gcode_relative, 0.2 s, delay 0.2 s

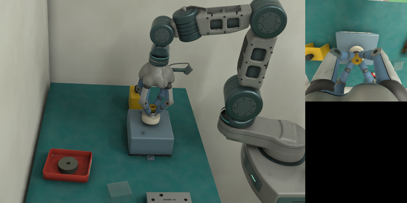R 483 -107 143, 0 0 -100, 68 73 0, 25, tips 0 -20 156, 22 0 157, 0 24 157, -21 0 157. Base. Camera 680 957 870, -15 -82 -55, -99 11 11

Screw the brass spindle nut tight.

G91 G1 X0.2 Y0.4 Z-0.1 A0.2 B-0.1 C-22.9 S9.9
